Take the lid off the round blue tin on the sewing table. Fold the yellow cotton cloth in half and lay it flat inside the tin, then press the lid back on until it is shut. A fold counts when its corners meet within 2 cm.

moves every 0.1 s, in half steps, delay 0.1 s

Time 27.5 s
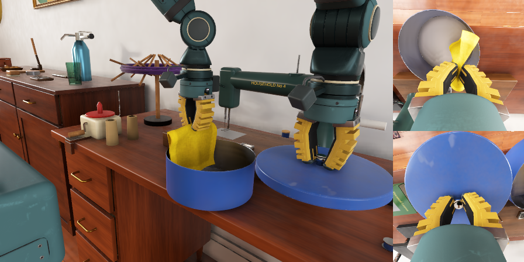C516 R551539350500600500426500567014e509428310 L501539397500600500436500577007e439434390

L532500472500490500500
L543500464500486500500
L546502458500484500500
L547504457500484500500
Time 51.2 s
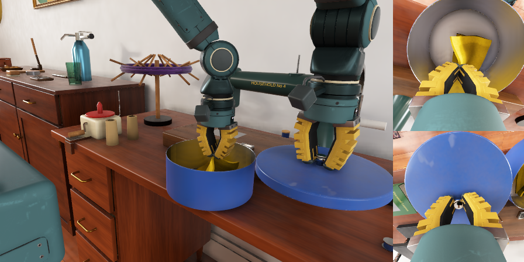C516 R551539350500600500426500567014e509428311 L512551390502600500417502556000e451445383

L490476504
L494488503
L497496500
hold
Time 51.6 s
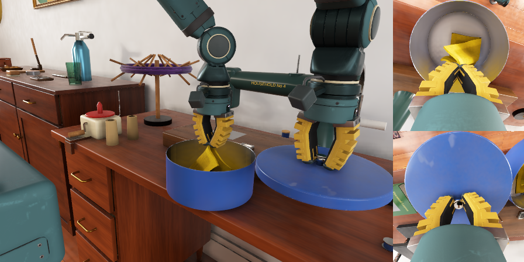C516 R551539350500600500426500567014e509428311 L510547390500600500418500557000e448441383

hold
hold
hold
hold
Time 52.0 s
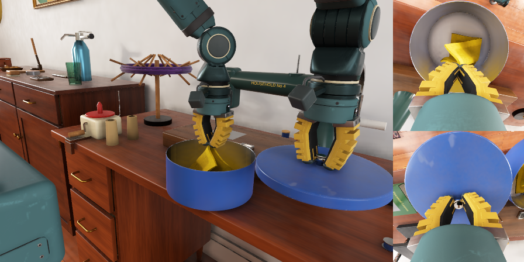C516 R551539350500600500426500567014e509428311 L510547390500600500418500557000e448441383

hold
hold
hold
hold
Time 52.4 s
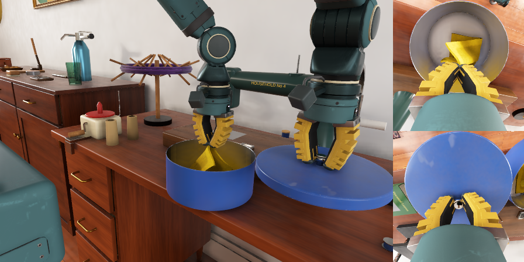C516 R551539350500600500426500567014e509428311 L510547390500600500418500557000e448441383

hold
hold
hold
hold
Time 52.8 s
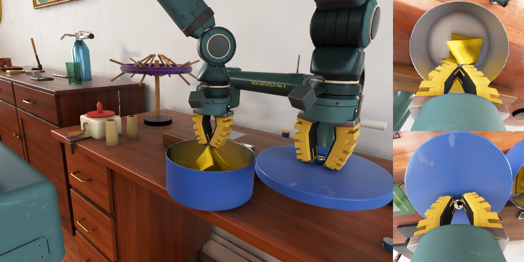C516 R551539350500600500426500567014e509428311 L510547390500600500418500557000e448441383

hold
hold
hold
hold
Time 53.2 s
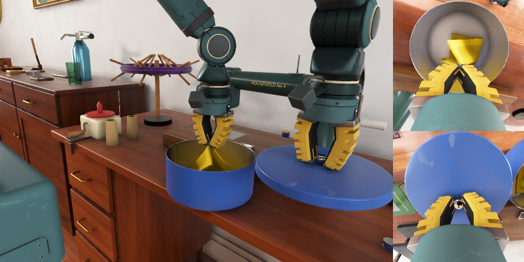C516 R551539350500600500426500567014e509428311 L510547390500600500418500557000e448441383

L501500501
L506504509500494500500
L510510516500488500500
L515516521500482500500
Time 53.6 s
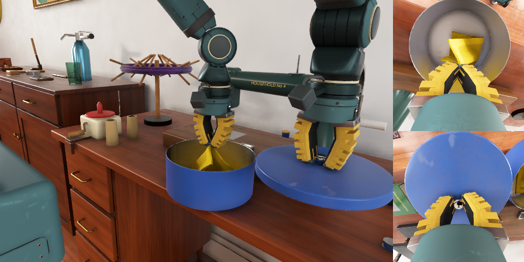C516 R551539350500600500426500567014e509428311 L511547392500600500416500555000e449441383

L518520522500480500500
L515520519500484500500
L513518513500490500500
L507510507500494500500
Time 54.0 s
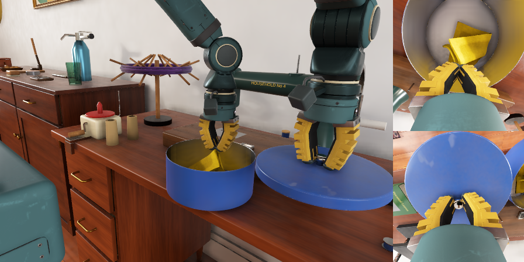C516 R551539350500600500426500567014e509428311 L514551396500600500410500544000e451446384

hold
hold
hold
hold
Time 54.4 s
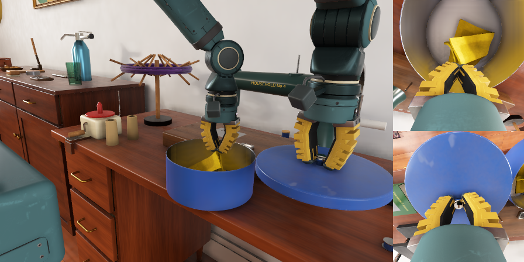C516 R551539350500600500426500567014e509428311 L515552396500600500409500542000e452448384

L492492500500504500500
L483480497500508500500
L473468495500512500500
L468462495500514500500
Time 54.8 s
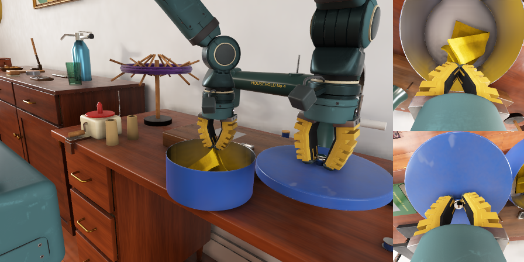C516 R551539350500600500426500567014e509428311 L512549396500600500411500546000e451446385

L462466501500514500500
L457476508500514500500
L456486515500510500500e467474521
L456492518500508500500
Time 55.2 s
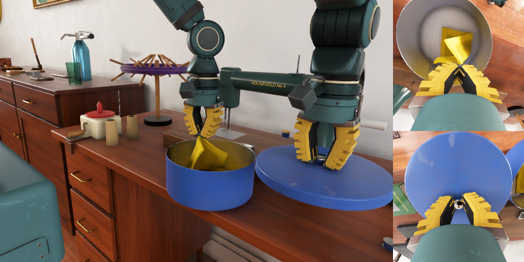C516 R551539350500600500426500567014e509428311 L504543397500600500416500555000e444437386

L463496516500508500500
L470498515
L486500508
hold
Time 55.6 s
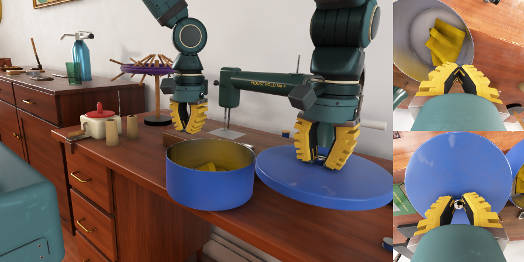C516 R551539350500600500426500567014e509428310 L497542400501600500419501558000e438433390

hold
hold
L500500500500532500540
L500500500500566500540
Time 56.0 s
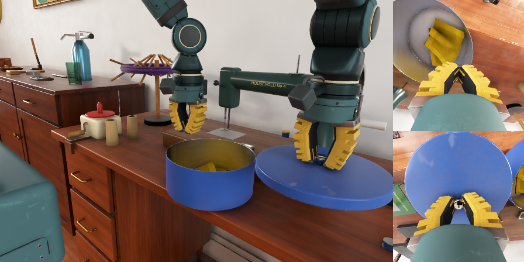C516 R551539350500600500426500567014e509428310 L497542400501600500420500561000e438433390

L499500501501588501540
L499500501500600500540
L500500500500606500535
L500500500500608500500
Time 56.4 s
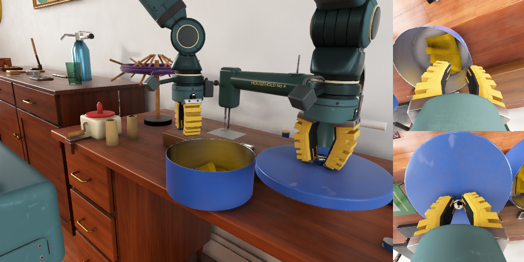C516 R551539350500600500426500567014e509428310 L496542400500600500476500597042e436435396

L500500500500604500500
L501500499500600500500
L506504489500568500500
L512508478500542500500
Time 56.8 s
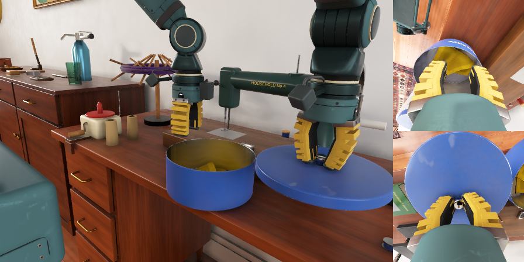C516 R551539350500600500426500567014e509428310 L497542400500600500548500588044e433438403

L516514465500530500500
L519514459500532500500
L520516458500536500500
L520518458500536500500
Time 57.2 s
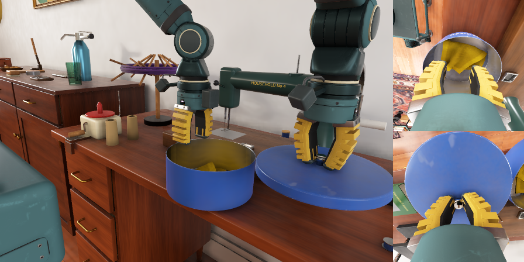C516 R551539350500600500426500567014e509428310 L500545392500600500569500573044e436441402

L518524461500534500500
L515530469500534500500
L510540479500530500500
L506546483500528500500
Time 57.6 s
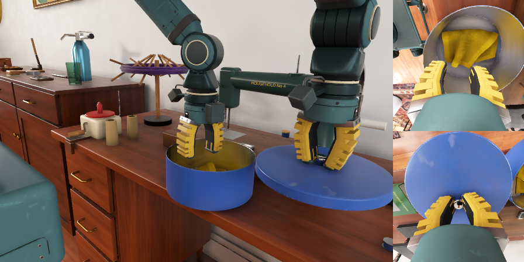C516 R551539350500600500426500567014e509428310 L504551385500600500585500553044e441446400

L503542489500522500500
L503532494500516500500
L500518497500508500500
L500506500
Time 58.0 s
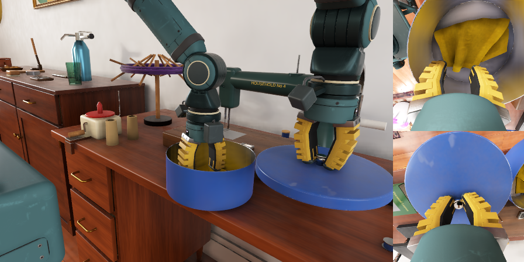C516 R551539350500600500426500567014e509428310 L505559383499600500592501539044e446452400

hold
hold
L500512500500500500497
L500524500
L501534501
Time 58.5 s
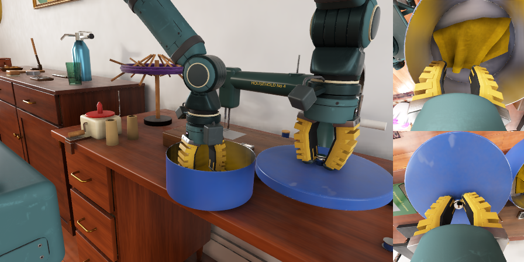C516 R551539350500600500426500567014e509428310 L505560383499600500592500539044e446453400

L501538501500500497494
L500534500
L501524499500502500500
L506512492500504500500
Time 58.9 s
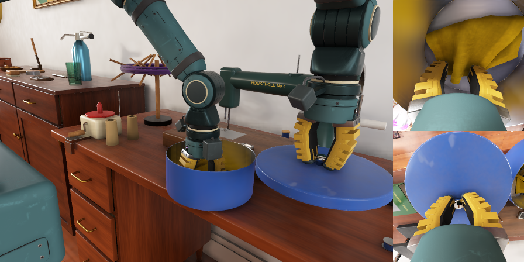C516 R551539350500600500426500567014e509428310 L505568383500600500592500539040e449458400

L510506485500508500500
L513502479500510500500
L512500480500508500490
L507494487500506500490
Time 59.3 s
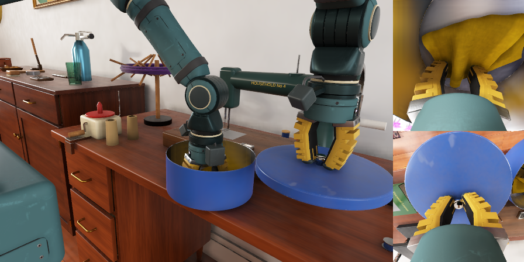C516 R551539350500600500426500567014e509428310 L507569380500600500594500535039e450460399

L504490496500502500490
L500490500
L500496500
L500500500499500501490
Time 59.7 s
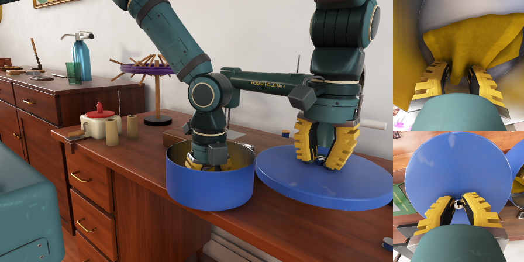C516 R551539350500600500426500567014e509428310 L508567379500600500595500533032e451459398

L500500500499500501468
L501500501500500500500
hold
hold
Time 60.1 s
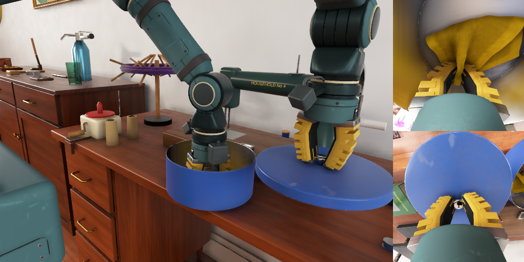C516 R551539350500600500426500567014e509428310 L508567379500600500595500533004e451459398

hold
hold
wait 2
L506498503500490500500
L511496509500478500500e501504501
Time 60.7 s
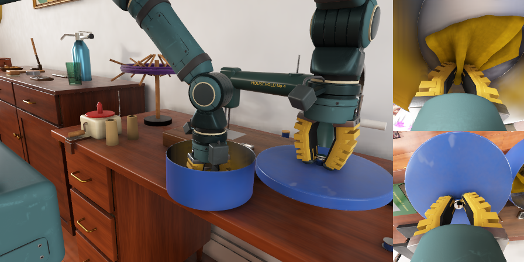C516 R551539350500600500426500567014e509428310 L508567379500600500595500533003e451459398

L514496512500472500500e501506501
L515498513500468500500
L515498513500468500500
L515498513500468500500
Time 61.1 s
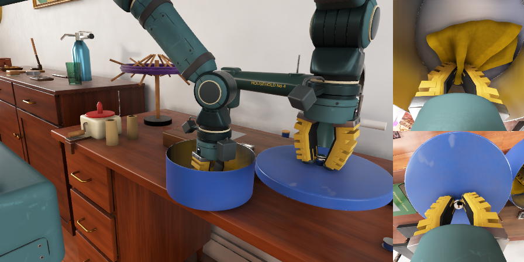C516 R551539350500600500426500567014e509428310 L511567381500600500587500550003e451460398

L514500514500468500500
L514502514500466500500
L514502514500466500500
L514502514500468500500
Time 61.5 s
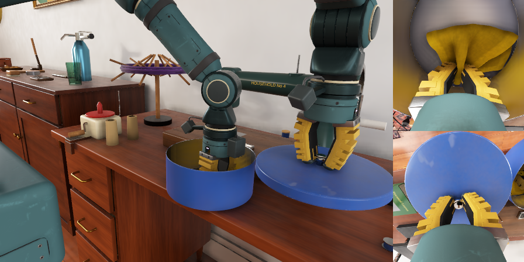C516 R551539350500600500426500567014e509428310 L514567384500600500572500569003e452461397

L513502513500470500500
L510502510500474500500
L506502506500486500500
hold
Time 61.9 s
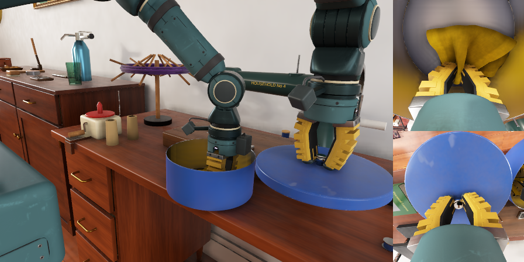C516 R551539350500600500426500567014e509428310 L517567387500600499555501584003e453463396

hold
hold
L500500500501500499522
L500502500
L500504500500498500500
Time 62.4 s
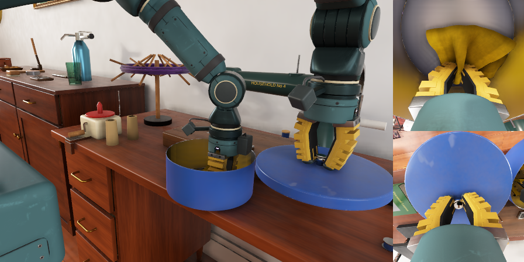C516 R551539350500600500426500567014e509428310 L517567387500600500554500584003e454463395

L500508500
L500510500
L500510500500502500500
L494506494500508500500
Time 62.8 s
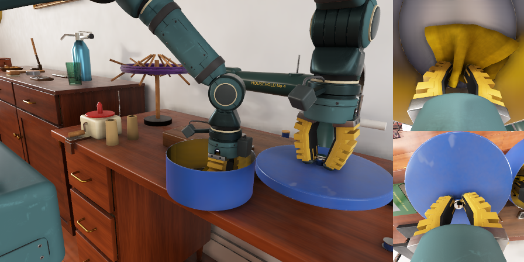C516 R551539350500600500426500567014e509428310 L517569387500600500553500585024e454464395

L489504489500516500500
L482504484500524500497
L479504481500528500500
L478504480500530503500
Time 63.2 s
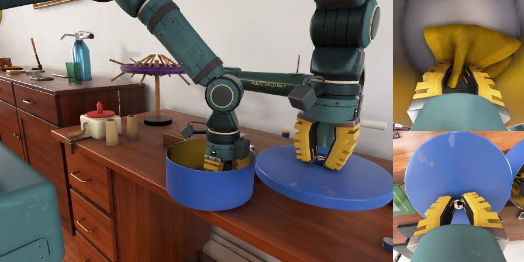C516 R551539350500600500426500567014e509428310 L515569385501600500562500579024e453463395

L478504480500530503500
L480504483500526500500
L485504484500522500500
L490504490
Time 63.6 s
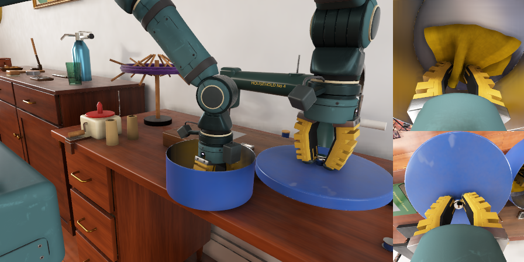C516 R551539350500600500426500567014e509428310 L511569381500600500576500565023e452461396

hold
hold
L499504499499502501510
hold
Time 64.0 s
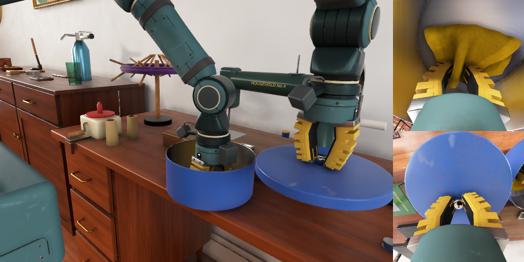C516 R551539350500600500426500567014e509428310 L510569380500600500580500560023e452460396

L500504500500500500500
hold
L500502500500500500509
L503502503500496500500
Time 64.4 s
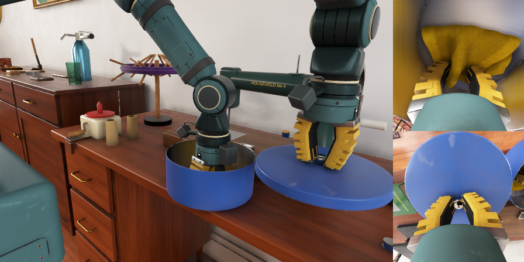C516 R551539350500600500426500567014e509428310 L510569380500600500580500560040e452460396

L507502507500492500510
L508502509500490500500
L508502509500490500509
L508504511500490500500
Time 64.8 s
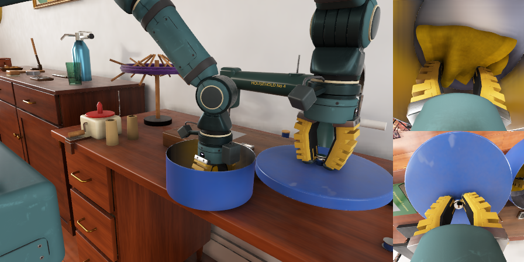C516 R551539350500600500426500567014e509428310 L511569382500600500576500565062e453461396

L508504511500490500510
L507504510500488500500
L507506510500488500500
L507508510500490500500
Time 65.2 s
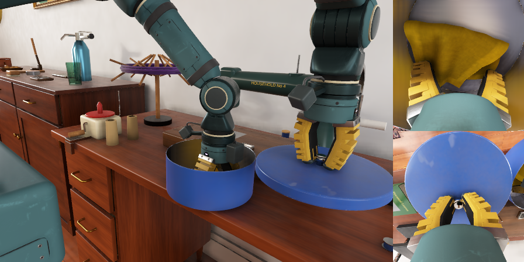C516 R551539350500600500426500567014e509428310 L513570384500600500571500571078e453463396

L505508511500492500500
L504504507500494500500
hold
hold
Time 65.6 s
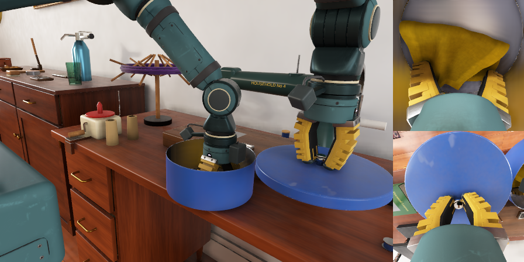C516 R551539350500600500426500567014e509428310 L514571386500600500567500574079e453464396

L500502500
L500502500501500499497
L500494500
L500484500500500500490
L499470496500502500500
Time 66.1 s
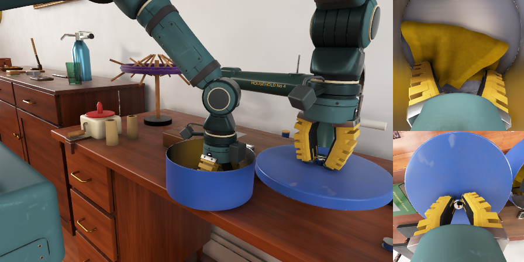C516 R551539350500600500426500567014e509428310 L514570386500600500567500574073e453464396

L496460490500504500470
L492460477500512500500
L491466470500520500471
L491478473500518500500
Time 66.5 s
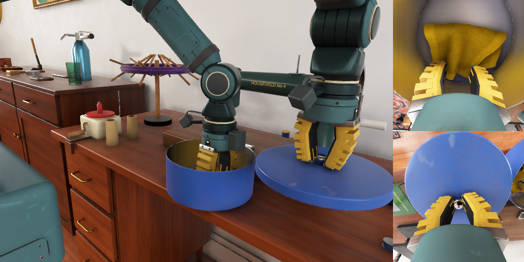C516 R551539350500600500426500567014e509428310 L513562382500600500571500570037e451458396

L492488483500512500500
L496494490500506500500
hold
hold
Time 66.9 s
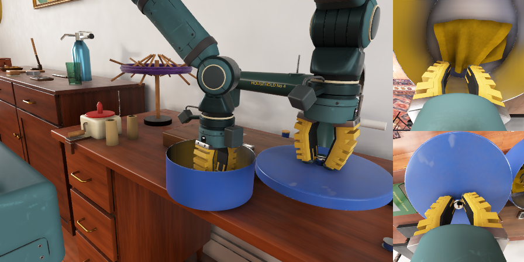C516 R551539350500600500426500567014e509428310 L512560379500600500577500564030e450455395

hold
L501510501506496494500
L501522501510492487496
L500530500510490487500
L499532501510492490500e515502475
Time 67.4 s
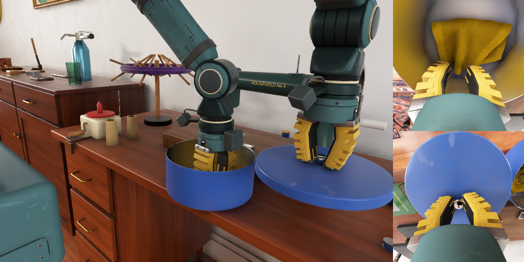C516 R551539350500600500426500567014e509428310 L512562379504600504575494566030e451454392

L499528501
L499522499503498497507
L499514499
hold
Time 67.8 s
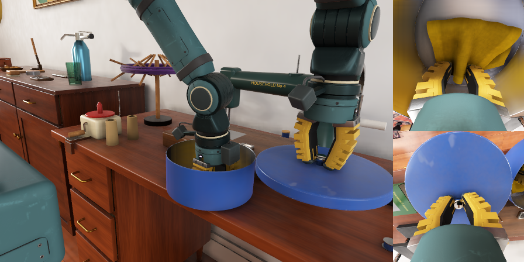C516 R551539350500600500426500567014e509428311 L512568379509599509571488569028e454455388

hold
L500502500499500501507
L503502503497496503500
L504502507497492503500
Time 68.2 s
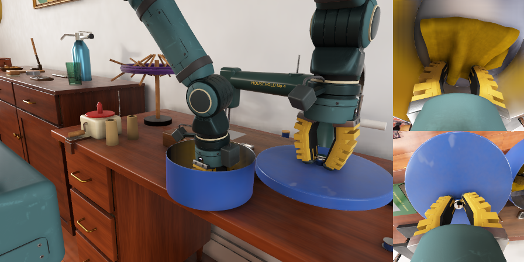C516 R551539350500600500426500567014e509428311 L512568379509599509571488569045e454455388

L506502509497492503500
L506502509497492503500
L504502507497494503500
hold
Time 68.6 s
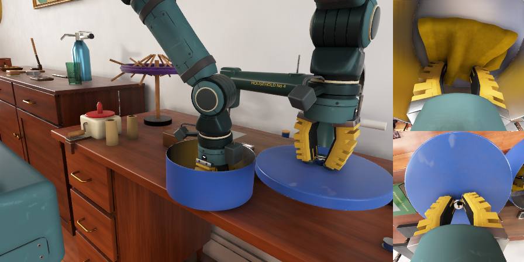C516 R551539350500600500426500567014e509428310 L513568380506600507568491573046e454457390

hold
hold
L500502500497500503500
L501502501493500504504
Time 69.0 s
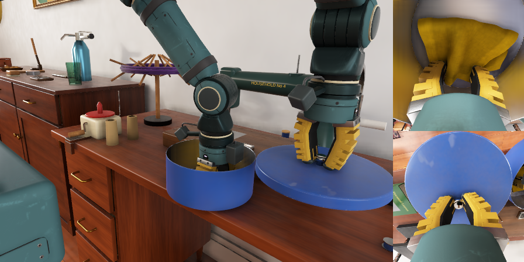C516 R551539350500600500426500567014e509428311 L513568381505600506567492574046e454458391

L501502501493500504500
hold
hold
hold
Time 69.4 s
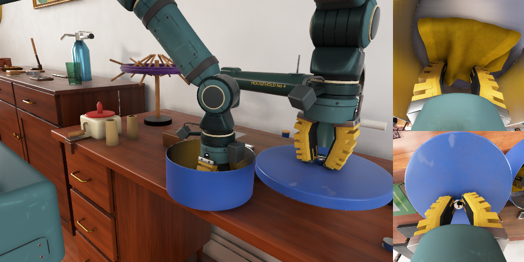C516 R551539350500600500426500567014e509428310 L513569381503600502567497574049e453460394

hold
L500502500500500500505
L501502501
L504502504501500501497
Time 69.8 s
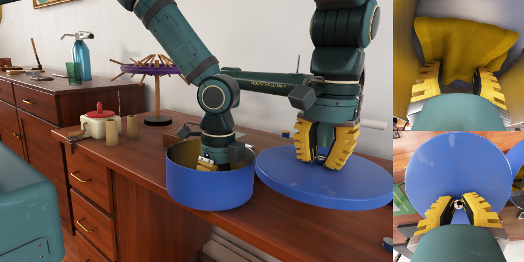C516 R551539350500600500426500567014e509428310 L513569381503600502567497574058e454460394

L506502506
L504502504
L503502503
hold
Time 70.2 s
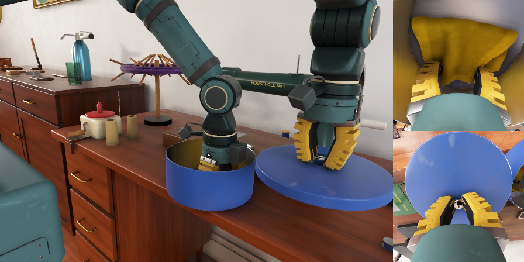C516 R551539350500600500426500567014e509428310 L514569382502600503567497574058e454461394

hold
hold
hold
L500504500497500503500
L499506501494500503500
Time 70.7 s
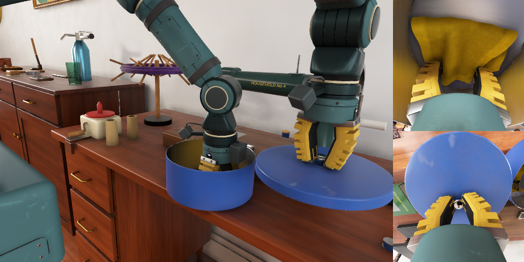C516 R551539350500600500426500567014e509428311 L514569382502600502567497574057e454461394

L493504504
L489502505499500501500
L484504507
L484502507
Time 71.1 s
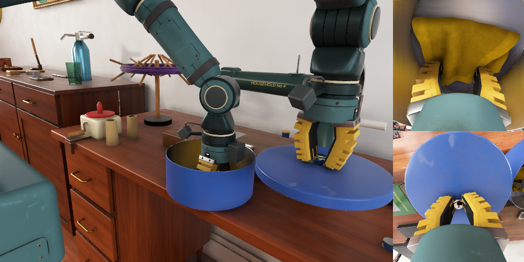C516 R551539350500600500426500567014e509428311 L513569383500600500567500574057e453462396

L490492504
L496480501
L501462499500496500500
L506450500500492500500
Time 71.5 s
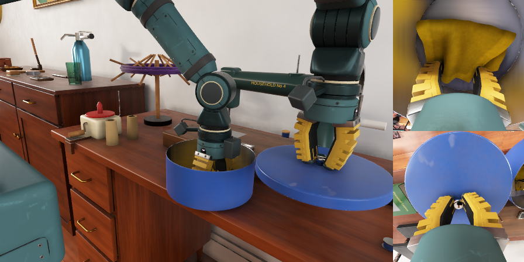C516 R551539350500600500426500567014e509428311 L511566384500600500567500574057e452460397

L508456500500486500500
L510472499500478500473
L508486500500446500500
L503496500500414500463
